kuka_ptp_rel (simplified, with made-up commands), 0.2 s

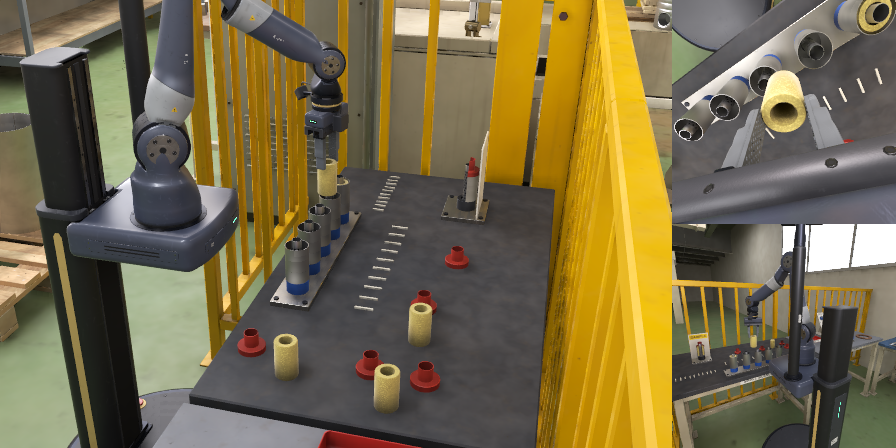R joints -29 19 105 0 56 45, 370 174 232, 1 0 -100, 27 96 0, 42. Torso joints 576. Base. Camera 813 -1412 908, -23 86 -45, 97 26 0

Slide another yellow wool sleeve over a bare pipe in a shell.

PTP_REL {A1 -5.63, A2 2.10, A3 -2.38, A4 -0.05, A5 0.27, A6 5.66}
GRIP(32.7)
